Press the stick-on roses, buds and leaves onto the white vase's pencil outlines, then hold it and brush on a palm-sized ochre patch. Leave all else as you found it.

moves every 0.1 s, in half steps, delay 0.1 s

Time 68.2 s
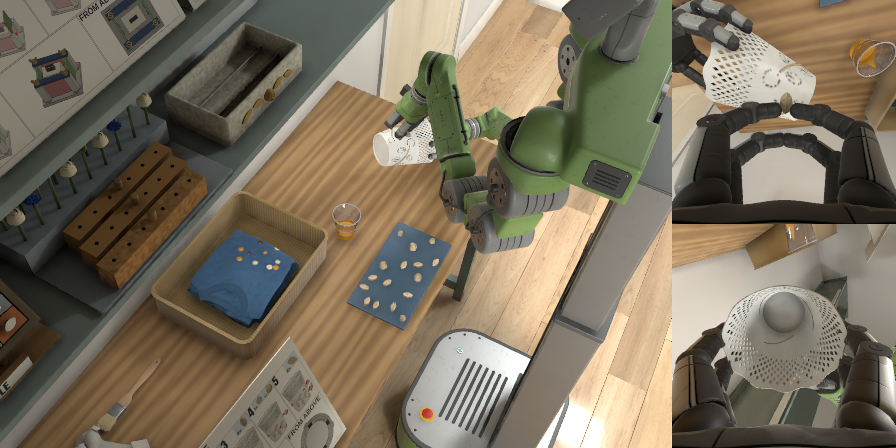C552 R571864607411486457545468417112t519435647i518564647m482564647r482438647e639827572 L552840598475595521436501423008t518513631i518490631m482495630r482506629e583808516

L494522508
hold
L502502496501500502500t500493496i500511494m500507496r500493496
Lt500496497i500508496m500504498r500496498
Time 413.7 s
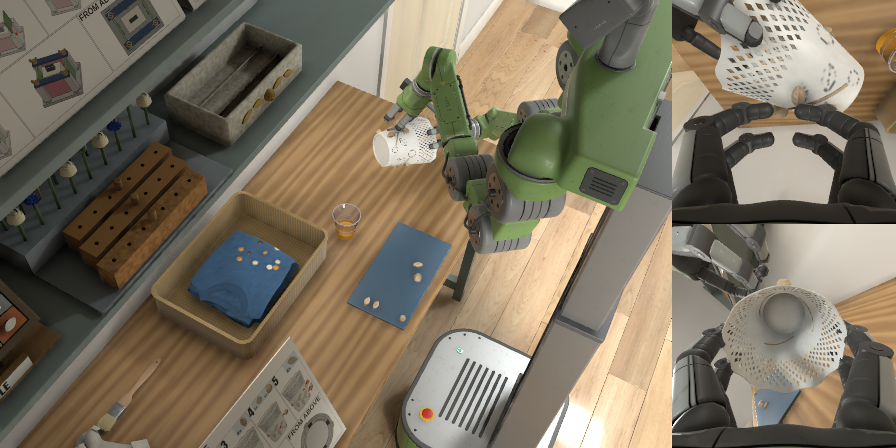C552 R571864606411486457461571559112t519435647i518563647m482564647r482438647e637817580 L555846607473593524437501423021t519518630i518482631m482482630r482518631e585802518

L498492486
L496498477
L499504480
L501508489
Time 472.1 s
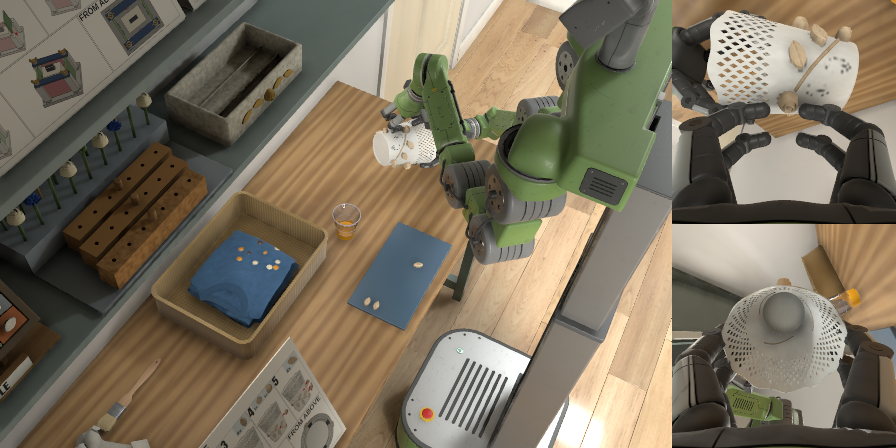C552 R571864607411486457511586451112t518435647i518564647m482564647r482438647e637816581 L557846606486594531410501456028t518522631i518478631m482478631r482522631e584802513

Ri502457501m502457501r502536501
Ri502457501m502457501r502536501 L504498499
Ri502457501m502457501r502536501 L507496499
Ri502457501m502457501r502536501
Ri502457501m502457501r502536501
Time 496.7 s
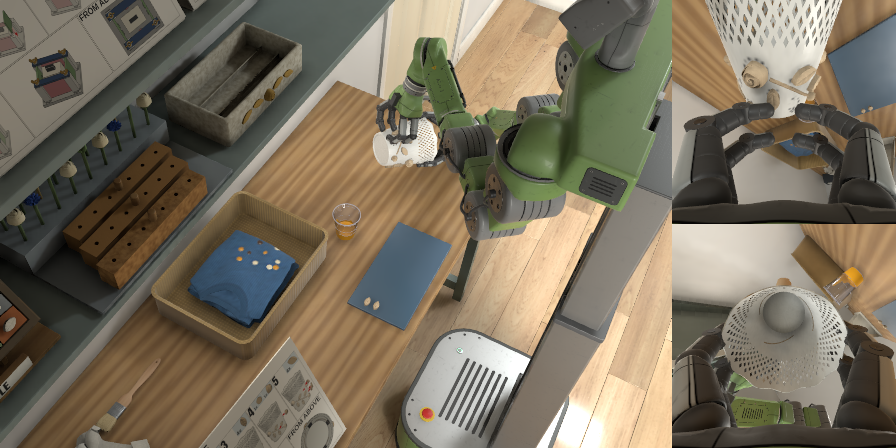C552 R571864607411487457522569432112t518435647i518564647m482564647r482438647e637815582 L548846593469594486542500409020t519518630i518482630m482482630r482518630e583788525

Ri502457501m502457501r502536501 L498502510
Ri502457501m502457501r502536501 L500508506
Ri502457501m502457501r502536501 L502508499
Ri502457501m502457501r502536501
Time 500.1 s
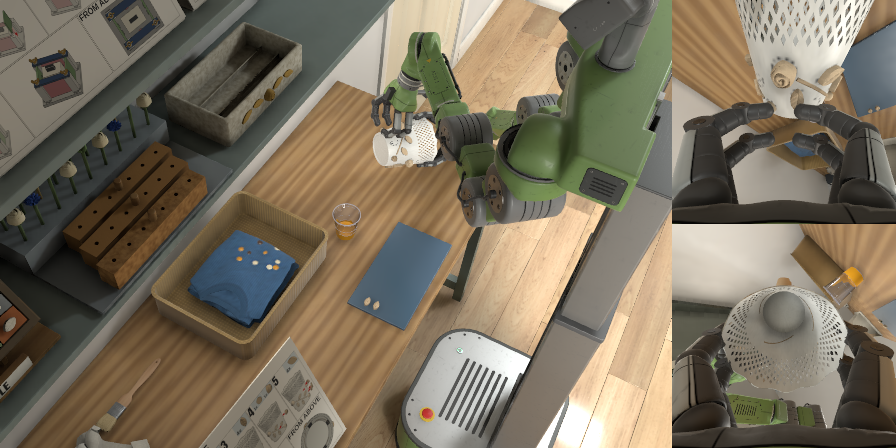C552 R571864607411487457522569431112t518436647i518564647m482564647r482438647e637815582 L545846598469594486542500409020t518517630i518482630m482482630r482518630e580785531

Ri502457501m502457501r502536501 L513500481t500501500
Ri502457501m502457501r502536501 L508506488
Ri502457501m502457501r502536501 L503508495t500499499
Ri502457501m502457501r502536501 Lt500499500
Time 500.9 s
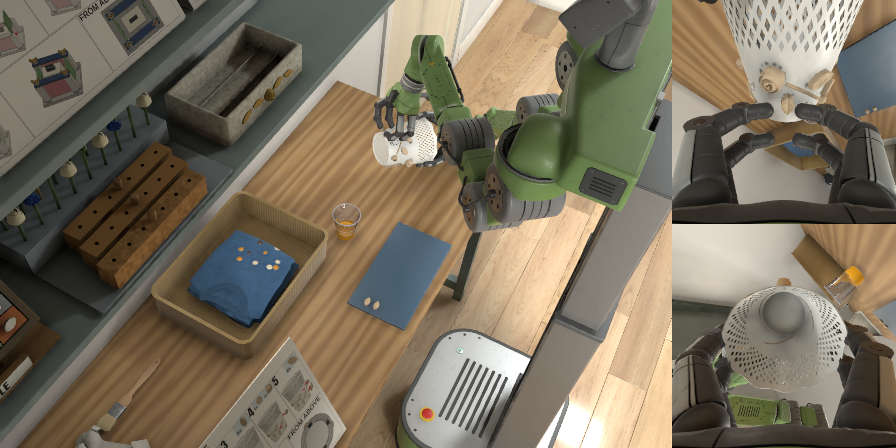C552 R571864607411486457522569431112t518436647i518564647m482564647r482438647e637815582 L547847596469594486542500409021t518518631i518482630m482482630r482518630e582786529

Ri502457501m502457501r502536501
Ri502457501m502457501r502536501
Ri502457501m502457501r502536501 L500498497
Ri502457501m502457501r502536501 L498498501
Ri502457501m502457501r502536501 L497496503
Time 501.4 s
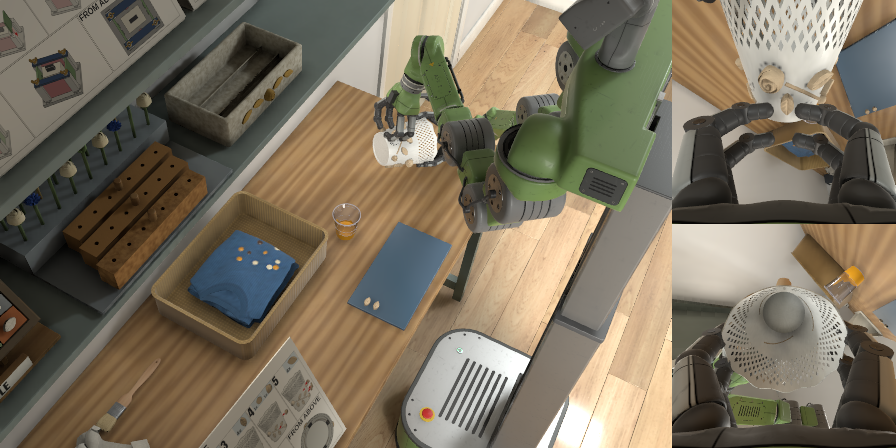C552 R571864607411486457522569431112t518436647i518564647m482564647r482438647e637815582 L547847596469594486542500409020t518518631i518482630m482482630r482518630e582786529

Ri502457501m502457501r502536501 L497496503
Ri502457501m502457501r502536501
Ri502457501m502457501r502536501
Ri502457501m502457501r502536501
Ri502457501m502457501r502536501
Ri502457501m502457501r502536501
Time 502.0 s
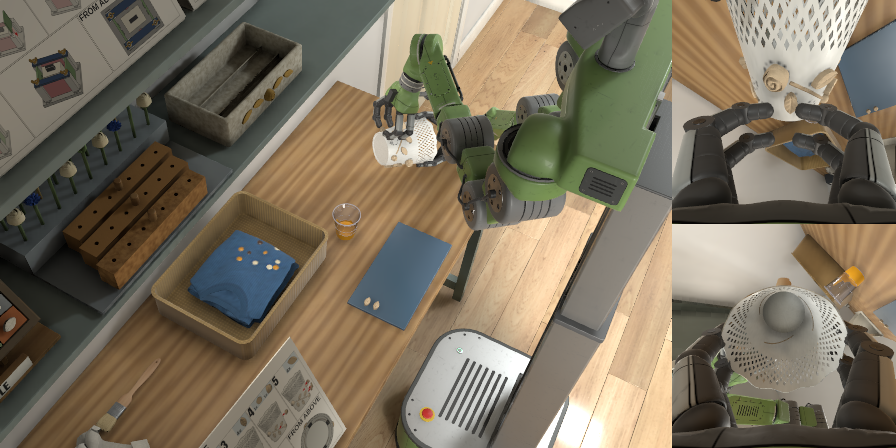C552 R571864607411486457522569431112t518435647i518564647m482564647r482438647e637815582 L546847597469594486542500409021t518518631i518482630m482482630r482518630e581786530

Ri502457501m502457501r502536501 Lt500499499
Ri502457501m502457501r502536501
Ri502457501m502457501r502536501
Ri502457501m502457501r502536501 L502494493
Ri502457501m502457501r502536501 L504490489
Ri502457501m502457501r502536501 L509488477e506516482
Ri502457501m502457501r502536501 L513492466e508522472
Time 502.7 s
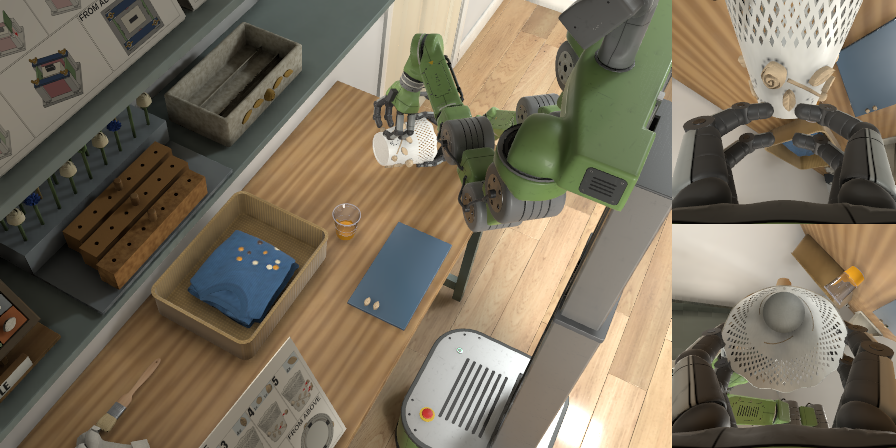C552 R571864607411486457522569431112t518435647i518564647m482564647r482438647e637815582 L547846596469594486542500409020t518518630i518482630m482482630r482518630e581786529

Ri502457501m502457501r502536501 L509498471e506516479
Ri502457501m502457501r502536501 L504502486e502504493
Ri502457501m502457501r502536501 L502508496e500500503
Ri502457501m502457501r502536501 L502508499
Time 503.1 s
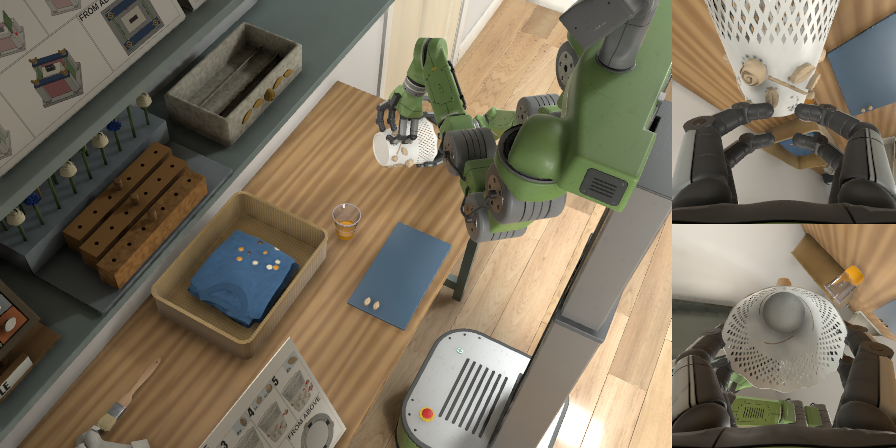C552 R571864606411486457522569431112t518436647i518564647m482564647r482438647e637815582 L548846592469594486542500409020t518518630i518482630m482482630r482518630e583789525

Ri502457501m502457501r502536501
Ri502457501m502457501r502536501 Li500500501
Ri502457501m502457501r502536501 L502496496
Ri502457501m502457501r502536501 L500490497
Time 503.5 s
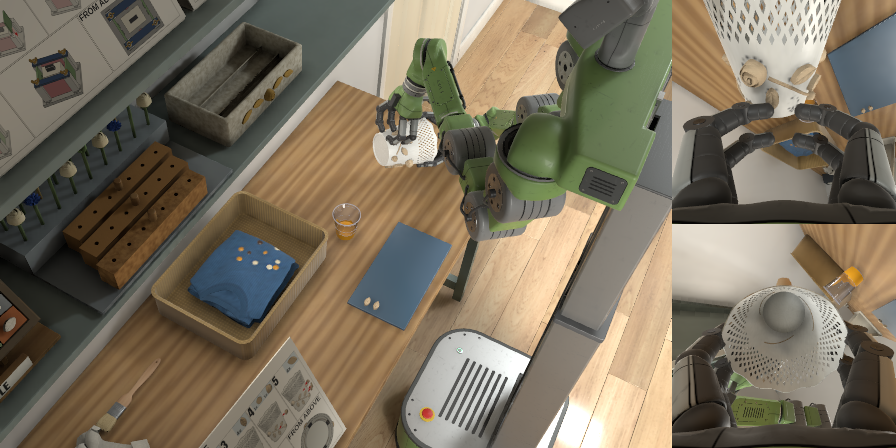C552 R571864607411486457522569432112t518436647i518564647m482564647r482438647e637815582 L548846592469594486542500409020t518518630i518482630m482482630r482518630e583789525

Ri502457501m502457501r502536501 L498492507i500500501
Ri502457501m502457501r502536501 L496498514t500500501i500500501
Ri502457501m502457501r502536501 L498506513
Ri502457501m502457501r502536501 L500508503
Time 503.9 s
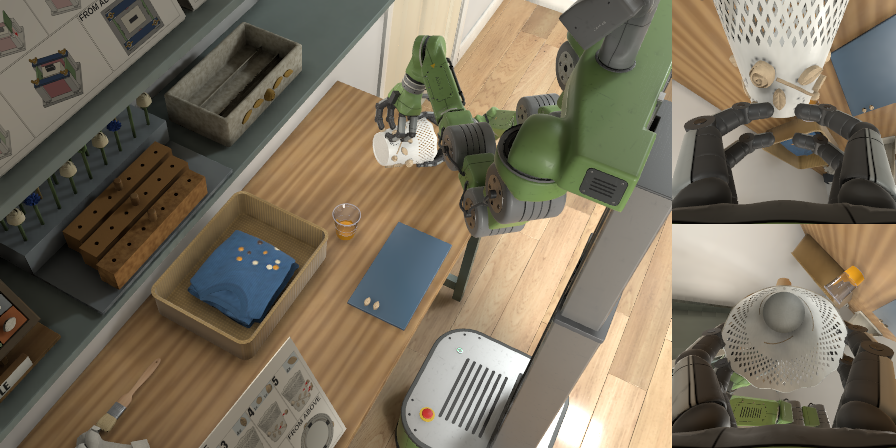C552 R571864607411486457522569431112t518435647i518564647m482564647r482438647e637815582 L547846595469594485542500409020t518518631i518482631m482482630r482518630e582787528

Ri502457501m502457501r502536501 L500506497i500500499
Ri502457501m502457501r502536501
Ri502457501m502457501r502536501
Ri502457501m502457501r502536501 L502498496
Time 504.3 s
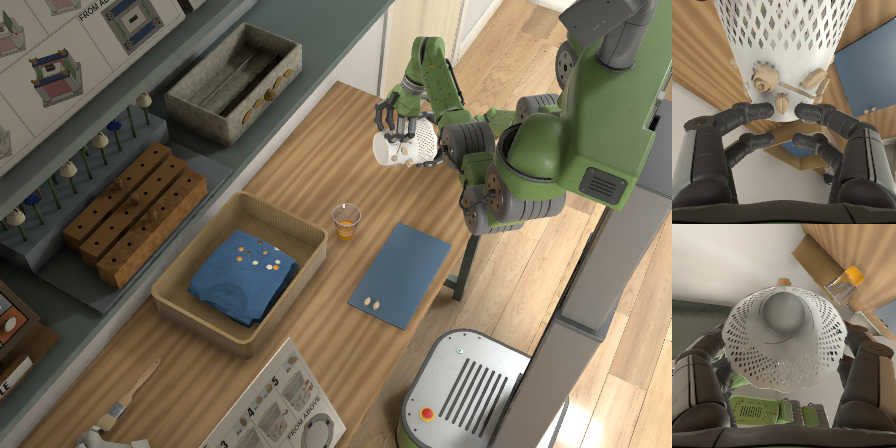C552 R571864607411486457522569431112t518435647i518564647m482564647r482438647e637815582 L547847595469594486542500409020t518518631i518482630m482482630r482518630e582788528

Ri502457501m502457501r502536501
Ri502457501m502457501r502536501
Ri502457501m502457501r502536501 L502498496
Ri502457501m502457501r502536501 L504496492
Ri502457501m502457501r502536501 L505496490
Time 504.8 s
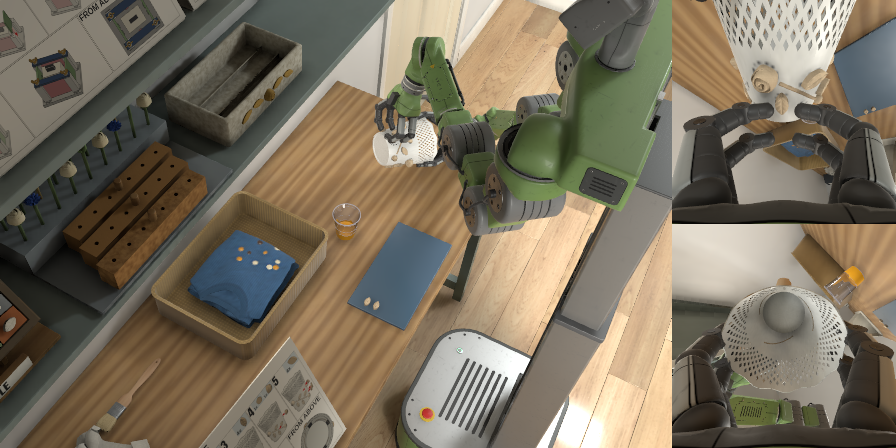C552 R571864607411486457522569431112t518435647i518564647m482564647r482438647e637815582 L547847595469594486542500409020t518518631i518482630m482482630r482518630e582788527

Ri502457501m502457501r502536501 L505498490
Ri502457501m502457501r502536501 L504498492
Ri502457501m502457501r502536501
Ri502457501m502457501r502536501 Li500501500
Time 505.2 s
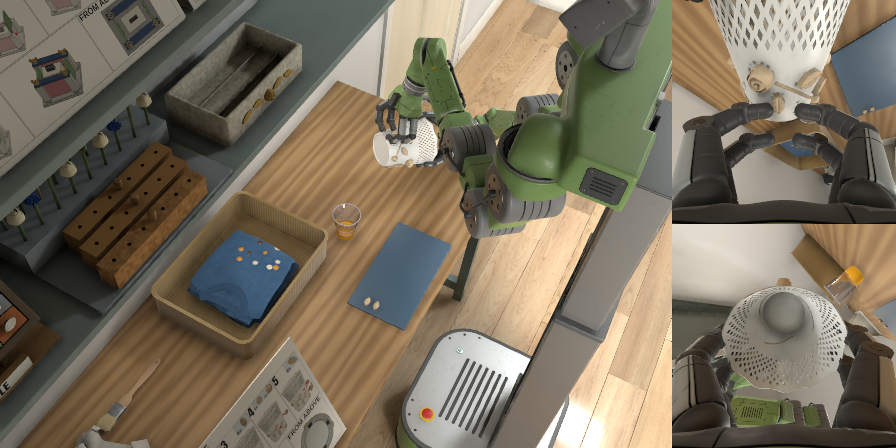C552 R571864606411486457522569431112t518436647i518564647m482564647r482438647e637815582 L548847594469594486542500409021t518518631i518481630m482482630r482518630e582789526

Ri502457501m502457501r502536501
Ri502457501m502457501r502536501
Ri502457501m502457501r502536501
Ri502457501m502457501r502536501 Li500502500
Ri502457501m502457501r502536501
Ri502457501m502457501r502536501
Ri502457501m502457501r502536501 Li500502500
Ri502457501m502457501r502536501 L502498496
Ri502457501m502457501r502536501
Ri502457501m502457501r502536501
Ri502457501m502457501r502536501
Ri502457501m502457501r502536501 L500500497
Ri502457501m502457501r502536501 L500502500
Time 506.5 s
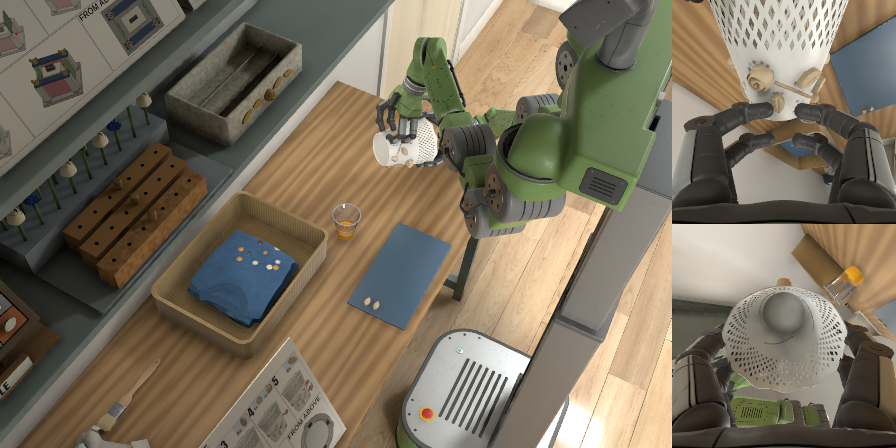C552 R571864606411486457522569432112t518436647i518564647m482564647r482438647e637815582 L548847594469594486542500409020t518518631i518482631m482482630r482518630e582788526

Ri502457501m502457501r502536501
Ri502457501m502457501r502536501
Ri502457501m502457501r502536501 L500498494
Ri502457501m502457501r502536501 L504498492
Ri502457501m502457501r502536501
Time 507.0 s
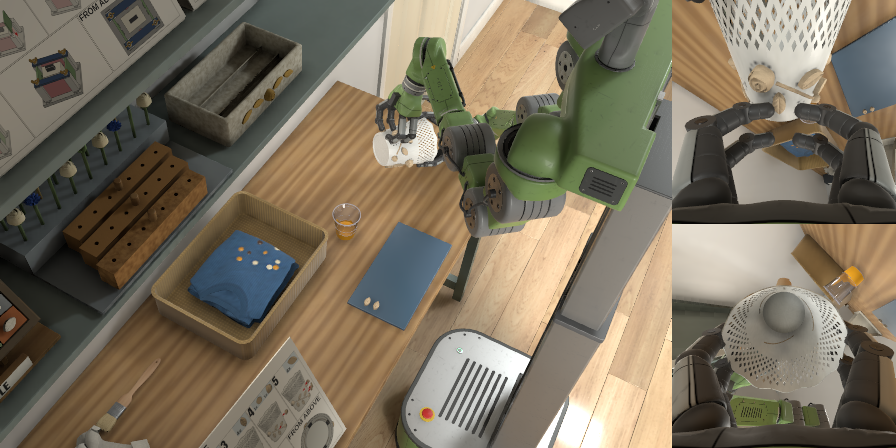C552 R571864607411486457522569432112t518436647i518564647m482564647r482438647e637815582 L548847594469594486542500409020t518518631i518482631m482482630r482518630e582788526

Ri502457501m502457501r502536501 Li500501499
Ri502457501m502457501r502536501
Ri502457501m502457501r502536501
Ri502457501m502457501r502536501
Ri502457501m502457501r502536501
Ri502457501m502457501r502536501
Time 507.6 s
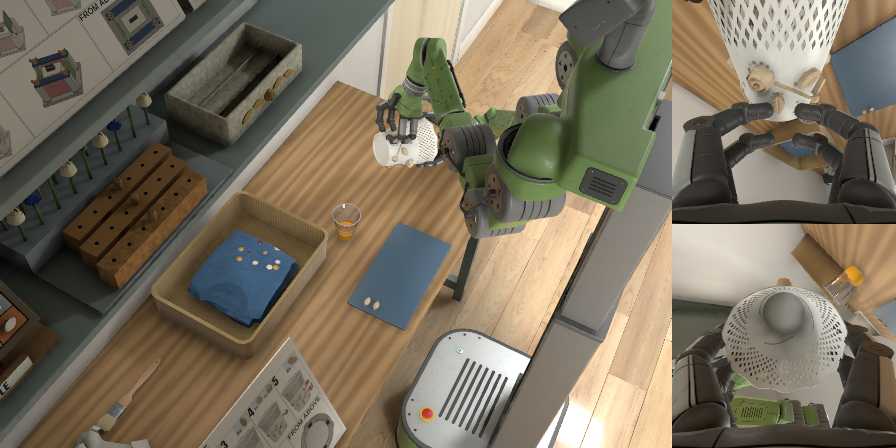C552 R571864606411486457522569432112t518436647i518564647m482564647r482438647e637815582 L548847594469594486542500409020t518518631i518481630m482482630r482518630e582789526

Ri502457501m502457501r502536501 Li500502499
Ri502457501m502457501r502536501
Ri502457501m502457501r502536501 L500498500
Ri502457501m502457501r502536501 L497498503
Ri502457501m502457501r502536501 L498490501i500502500
Ri502457501m502457501r502536501 L499482496
Ri502457501m502457501r502536501 L496470480500496500500i500500501
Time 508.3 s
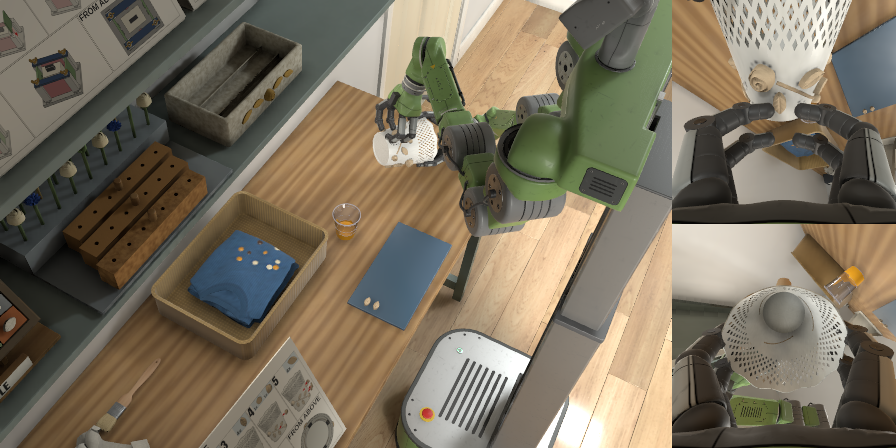C552 R571864607411486457522569431112t518436647i518564647m482564647r482438647e637815582 L548846594469594486542500409019t518518631i518483630m482482630r482518630e582787527

Ri502457501m502457501r502536501 L489468459500490497500i500499500
Ri502457501m502457501r502536501 L478486424499482496500i500499500
R502498496497500500500i502457501m502457501r502536501 L470514394498476494500i500499500
R499498496488498495500i502457501m502457501r502536501e500508494 L472540380496474495500
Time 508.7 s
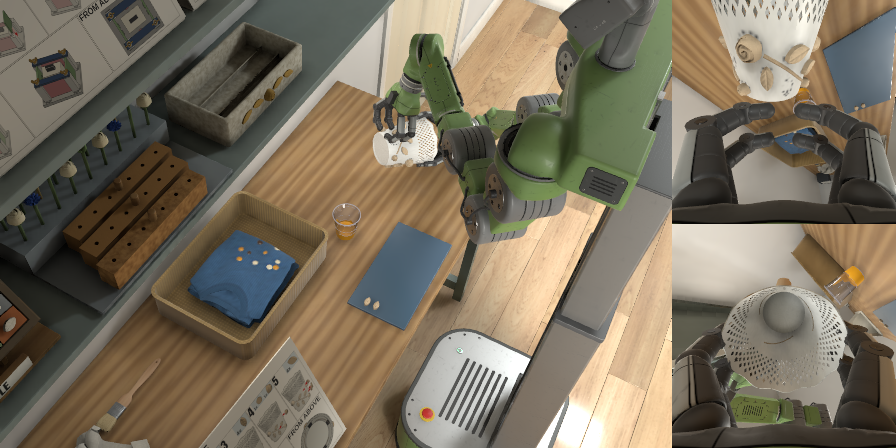C552 R571864607411486457522569431112t518435647i518564647m482564647r482438647e637815582 L545842584472595483550499413019t518518631i518483630m482482630r482518630e581789517

R499496496477496488500i502457501m502457501r502536501e502510490 L474556383497474497500
R500496497466494484500i502457501m502457501r502536501 L480568386496476498500
R503496500462494483500i502457501m502457501r502536501 L482572389496476498500
R502498499463496484500i502457501m502457501r502536501 L486574391496478501500
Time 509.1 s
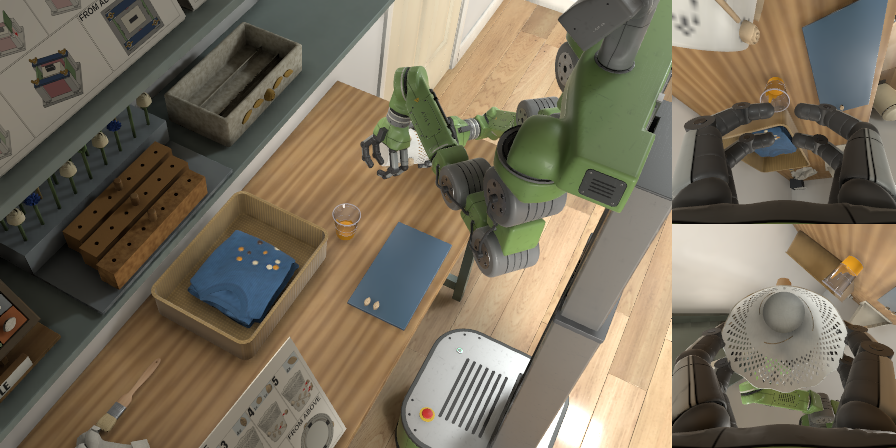C552 R571864606411486457530553421112t518435647i518564647m482564647r482438647e637816582 L540854561478595477564497423020t518518631i518482630m482482630r482518630e581797500

R502498499470496486500i502457501m502457501r502536501 L486574394497480503500
R502498496482496491500i502457501m502457501r502536501 L486574391497482503500
Ri502457501m502457501r502536501 L487570388498482501500
Ri502457501m502457501r502536501 L490568386500482503500
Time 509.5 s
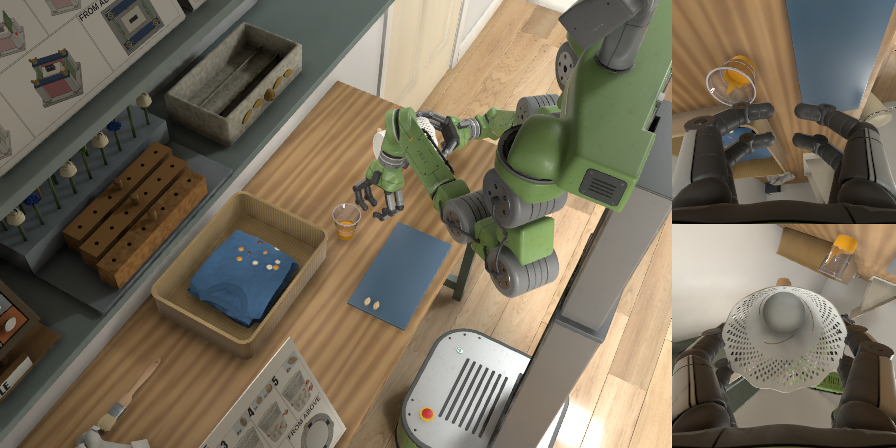C552 R571864607411486457536535414112t518435647i518564647m482564647r482438647e637815582 L537869539481594473574496433020t518518631i518482630m482482630r482518630e584805485

Ri502457501m502457501r502536501 L490564386501484504500
R500498497i502457501m502457501r502536501 L488562384500486506500
Ri502457501m502457501r502536501 L487558383501486504500
Ri502457501m502457501r502536501 L485556387501486504500
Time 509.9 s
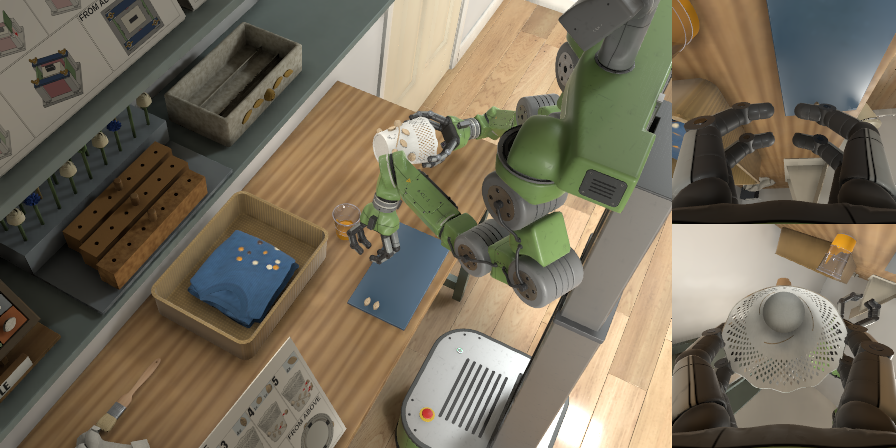C552 R571864606411486457536536414112t518435647i518564647m482564647r482438647e637815582 L534883516482594471581498442020t518518631i518482630m482482630r482518630e591810470

Ri502457501m502457501r502536501 L487556398501488504500
Ri502457501m502457501r502536501 L490548430
R500498497498500501500i502457501m502457501r502536501 L496536461498496501500
Ri502457501m502457501r502536501 L498520486
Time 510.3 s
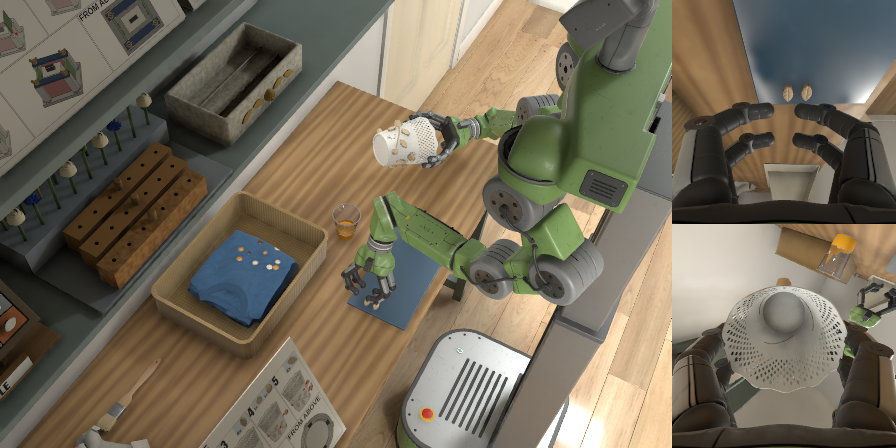C552 R571864606411486457536536414112t518435647i518564647m482564647r482438647e637816582 L532893498482594471585500448020t518518631i518482630m482482630r482518630e596813465

Ri502457501m502457501r502536501e505520475 L500508494e503516497
Ri502457501m502457501r502536501e505520475 L500502497501500502500
Ri502457501m502457501r502536501
Ri502457501m502457501r502536501e504514481
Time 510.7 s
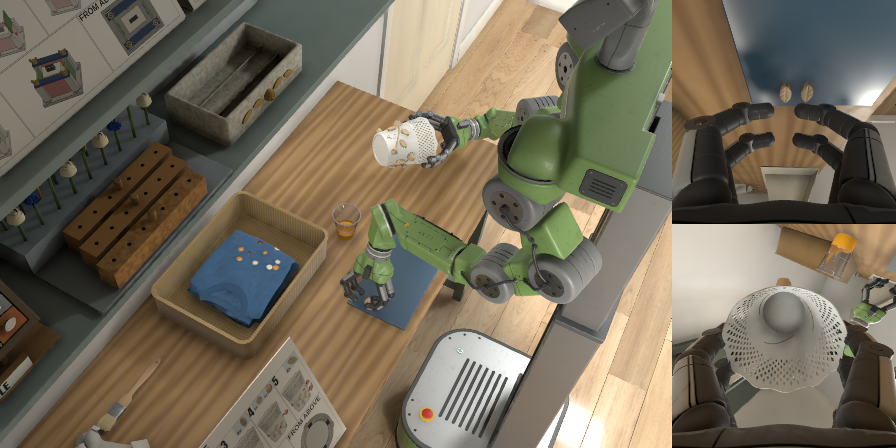C552 R571864606411486457536535414112t518435647i518563647m482564647r482438647e637816581 L531895497482594471586500449020t518518631i518482630m482482630r482518630e596815464

Ri502457501m502457501r502536501e504514481
Ri502457501m502457501r502536501e504514481
Ri502457501m502457501r502536501e504514481
Ri502457501m502457501r502536501
Ri502457501m502457501r502536501 L502502496500498500500
Ri502457501m502457501r502536501 L502504496
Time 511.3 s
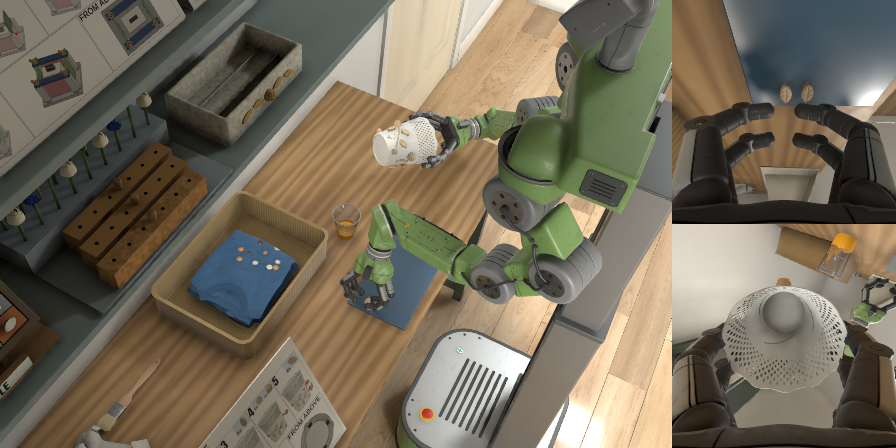C552 R571864606411486457536535414112t518435647i518564647m482564647r482438647e637816581 L532895497482594471586500449020t518518631i518482630m482482630r482518630e596815464

Ri502457501m502457501r502536501 L502506496500496500500
Ri502457501m502457501r502536501 L503508497
Ri502457501m502457501r502536501 L502514499
Ri502457501m502457501r502536501 L502520499
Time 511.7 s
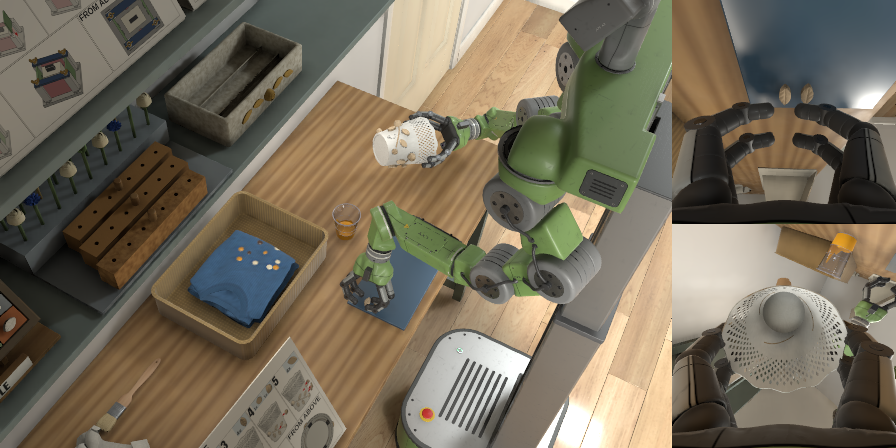C552 R571864606411486457536535414112t518435647i518563647m482564647r482438647e637816581 L532897497483594470587500451020t518518631i518482630m482482630r482518630e596815465

Ri502457501m502457501r502536501 L502518499
Ri502457501m502457501r502536501 L503512497
Rt499527503i502457501m502457501r502536501 L502506499t500501500
Ri502457501m502457501r502536501 Lt500501501
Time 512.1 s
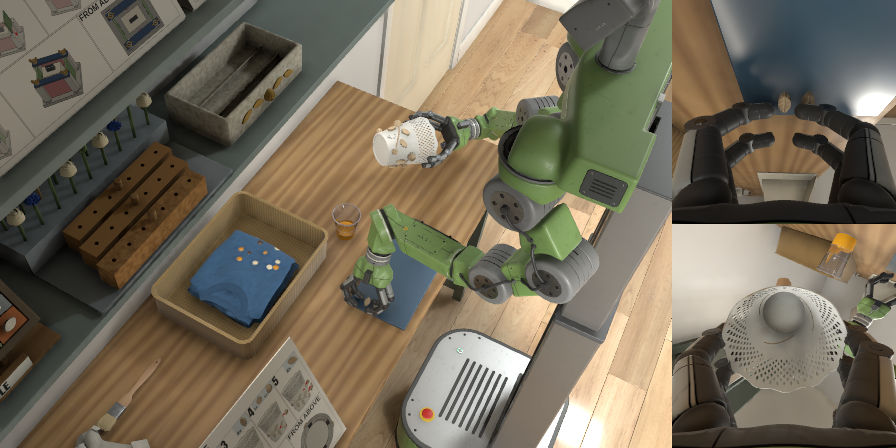C552 R571864606411486457536535414112t518435647i518564647m482564647r482438647e637816582 L532899497483594470587500450019t518517630i518482630m482482630r482518630e595816465

Ri502457501m502457501r502536501
Ri502457501m502457501r502536501
Ri502457501m502457501r502536501 Lt500499501i500502500m500502500r500498500
Ri502457501m502457501r502536501 Lt500496501i500505500m500505500r500496500
Ri502457501m502457501r502536501 L500506500r500496500
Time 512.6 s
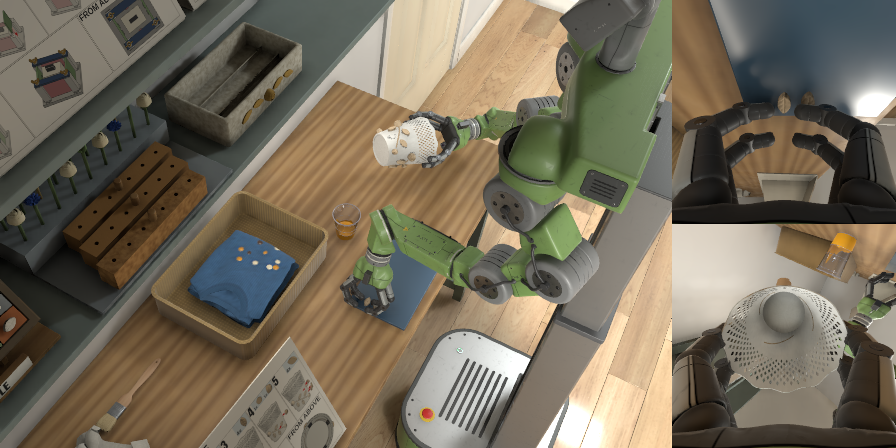C552 R571864606411486457536535414112t518436647i518564647m482564647r482438647e637816581 L532900497483594470587500450017t518517629i518484630m482484630r482516630e595816465

Ri502457501m502457501r502536501 Li500505500m500505500r500496500
Ri502457501m502457501r502536501 L498504501i500505500m500505500r500496500
Ri502457501m502457501r502536501 Lt500497501i500505500m500505500r500496500
Ri502457501m502457501r502536501 Lt500497501i500505500m500505500r500496500
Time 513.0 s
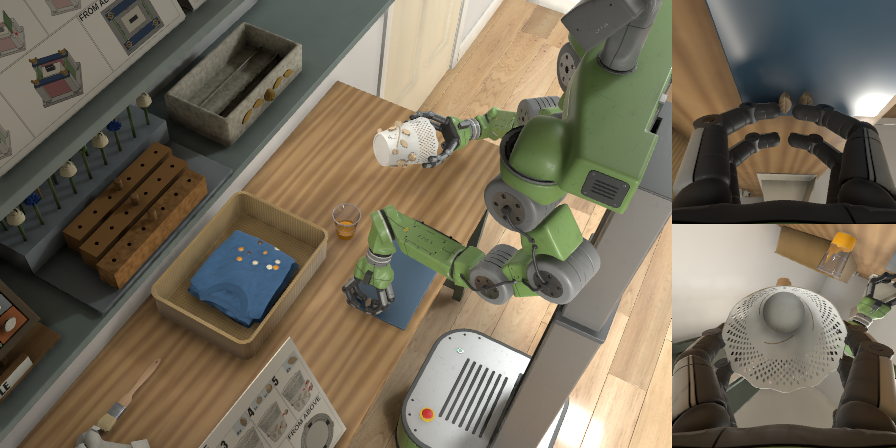C552 R571864606411486457536535414112t518436647i518564647m482564647r482438647e637816582 L532900496484594470587499450010t518515629i518490630m482490630r482511630e595816465

Ri502457501m502457501r502536501 Lt500496501i500505500m500505500r500496500
Ri502457501m502457501r502536501 Lt500501501i500499500m500505500r500496500
Ri502457501m502457501r502536501 Li500500499r500495500
Ri502457501m502457501r502536501 Lt500498500i500503498m500501499r500499499
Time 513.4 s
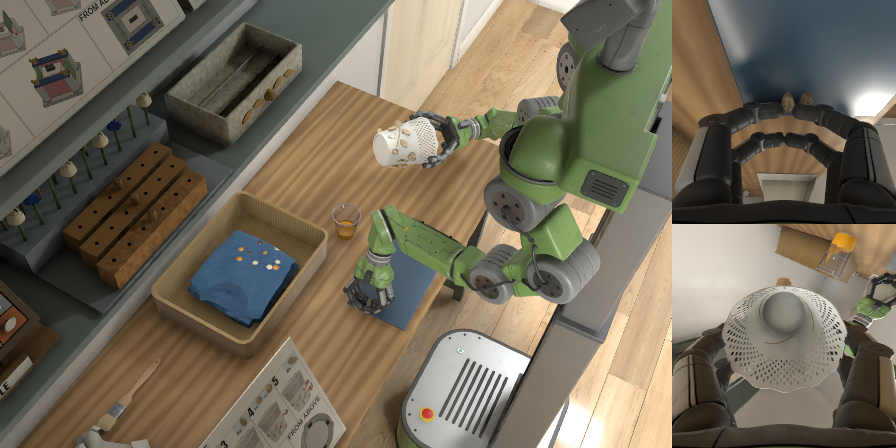C552 R571864606411486457536535414112t518436647i518564647m482564647r482438647e637816582 L532899497483594470587500450008t518515630i518491631m482494631r482508631e595816465

Ri502457501m502457501r502536501 Lt500495499i500508496m500505496r500495496
Ri502457501m502457501r502536501 Lt500492497i500511494m500510493r500491493
Ri502457501m502457501r502536501 Lt500491497i500512493m500511493r500490494
Ri502457501m502457501r502536501 L499504498t500490496r500490494
Ri502457501m502457501r502536501 L499502498i500513493
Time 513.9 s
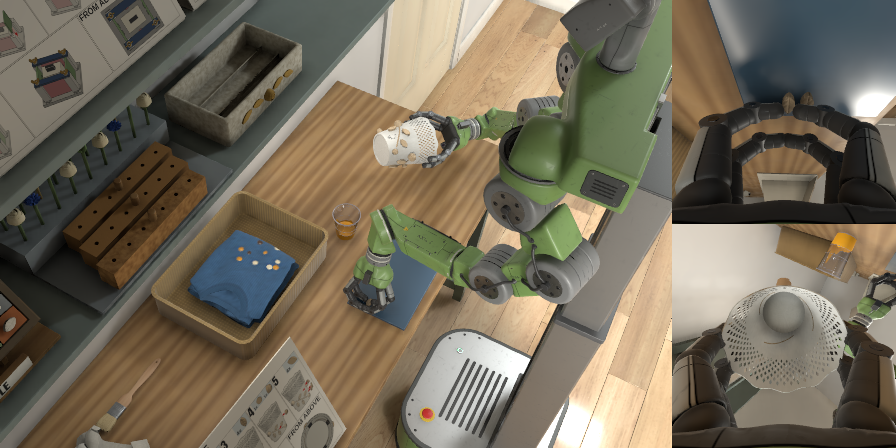C552 R571864606411486457536535414112t518436647i518564647m482564647r482438647e637816581 L532899497483594470587500450008t518516630i518492630m482496629r482507629e595816465

Ri502457501m502457501r502536501 L499498498
Ri502457501m502457501r502536501 L497494500i500513492
Ri502457501m502457501r502536501 L498484501
Ri502457501m502457501r502536501 L503456513501504502500t500493496i500510493m500507496r500494497
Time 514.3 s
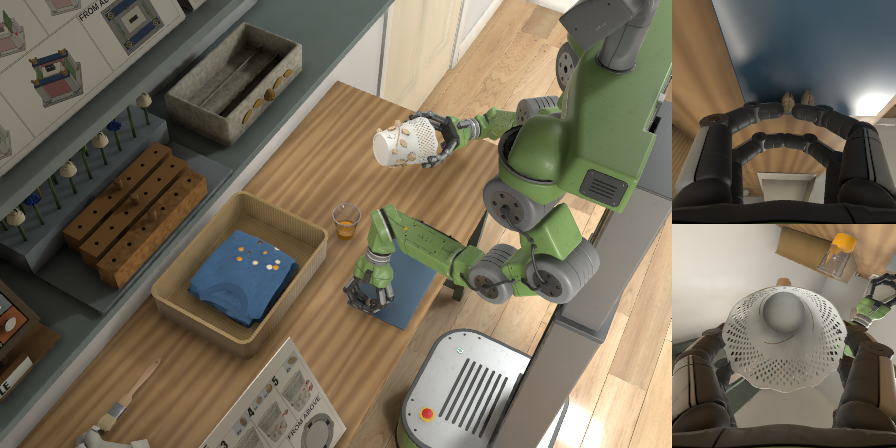C552 R571864606411486457536535414112t518436647i518564647m482564647r482438647e637816581 L532898497483594470587500450007t518515631i518492631m482496629r482507629e595816465

Ri502457501m502457501r502536501 L507428530501508502500t500496498i500507496m500504498r500497499
Ri502457501m502457501r502536501 L511414556501512502500t500495497i500508495r500496498
Ri502457501m502457501r502536501 L513412578501514502500t501494497i500509495m500506497r500494498
Ri502457501m502457501r502536501 L514416593501518502500i500510494m500507496r500493497
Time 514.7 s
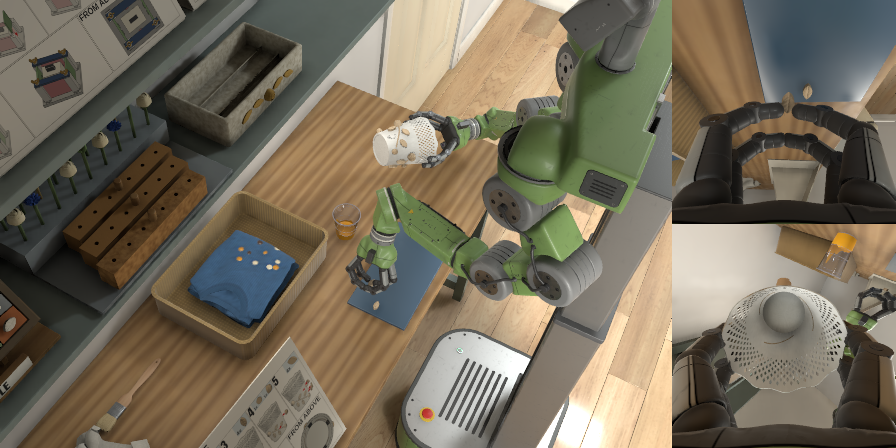C552 R571864606411486457536535414112t518436647i518564647m482564647r482438647e637816581 L534882508480594473583502444007t518515631i518492631m482495630r482507629e594811466

Ri502457501m502457501r502536501 L514420601503518500500t500492496i500511493m500508495r500492496
Ri502457501m502457501r502536501 L516426602503518500500t500491495i500512492m500509494r500491495
Ri502457501m502457501r502536501 L515430605504518502500t500493497i500509496m500512493r500488494
Ri502457501m502457501r502536501 L517434606504520502500i500508496
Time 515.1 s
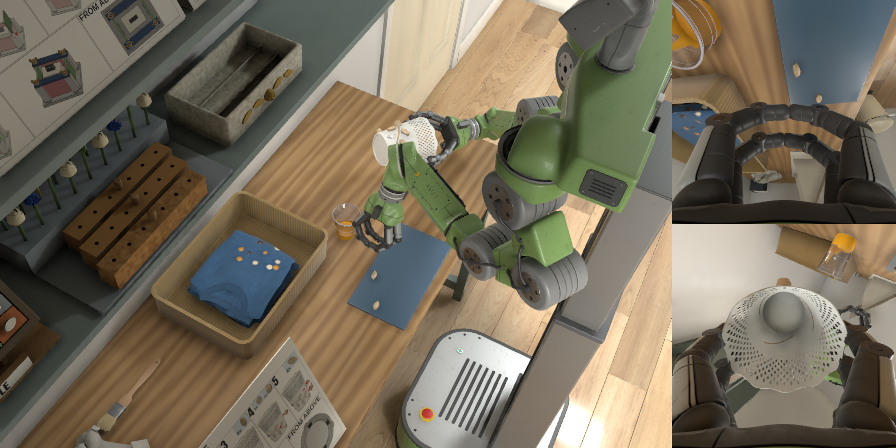C552 R571864606411486457536535414112t518436647i518564647m482564647r482438647e637816581 L536869526476594477576503435000t518510628i518498627m482495630r482506629e590807472

Ri502457501m502457501r502536501 L517446588503516500500m500513493
Ri502457501m502457501r502536501 L509470545t500494497i500509495r500488493
Ri502457501m502457501r502536501 L503492510500502500500
Ri502457501m502457501r502536501
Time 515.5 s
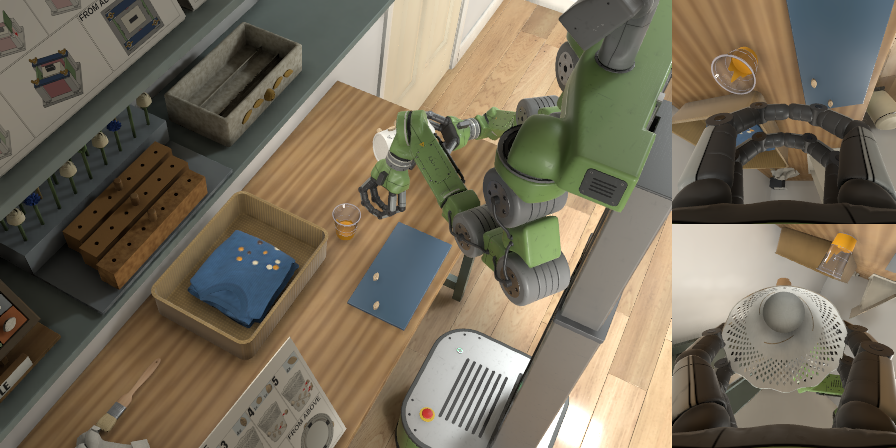C552 R571864607411486457536535414112t518436647i518564647m482564647r482438647e637816581 L538860541473594480570504428000t519509629i518498629m482496631r482506630e587803483

Ri502457501m502457501r502536501 Lt500496498i500506497m500509495r500491495e500520497
Ri502457501m502457501r502536501 Lt500500501i500501500m500503498r500497499
Ri502457501m502457501r502536501 Li500499500m500502498
Ri502457501m502457501r502536501 Lt500500499
